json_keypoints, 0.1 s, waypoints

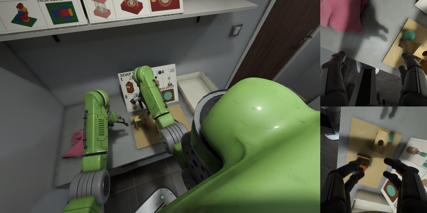R 500 -317 1006, -1 0 -100, 100 -7 -1, 48, tips 18 -32 147, 18 32 147, -18 32 147, -18 -32 147. L 522 -93 987, 0 0 -100, 0 -100 0, 126, tips 18 74 147, 18 -74 147, -18 -74 147, -18 74 147. Base. Camera 90 -52 1644, 46 -41 -79, -66 -75 0
{"right": {"points": [500.6, -316.8, 1125.7, 465.7, -315.0, 1006.0, 533.7, -319.5, 1005.5], "thumb": [18.4, -32.1, 146.6], "index": [18.4, 32.0, 146.5], "middle": [-18.4, 31.7, 146.6], "ring": [-18.4, -31.7, 146.7]}, "left": {"points": [522.0, -93.6, 1107.0, 521.9, -166.4, 986.8, 521.9, -20.3, 987.1], "thumb": [18.4, 74.0, 146.6], "index": [18.4, -74.1, 146.5], "middle": [-18.4, -74.1, 146.5], "ring": [-18.4, 74.1, 146.5]}, "base": [0.0, 0.0, 0.000]}

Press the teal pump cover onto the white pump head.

{"right": {"points": [527.3, -299.9, 1122.6, 494.6, -310.3, 1002.7, 559.0, -289.0, 1002.6], "thumb": [18.4, -32.2, 146.6], "index": [18.4, 32.3, 146.4], "middle": [-18.4, 31.8, 146.6]}, "left": {"points": [522.3, -93.8, 1106.7, 522.2, -166.7, 986.6, 522.2, -20.6, 986.8]}, "base": [0.4, -0.6, 0.000]}
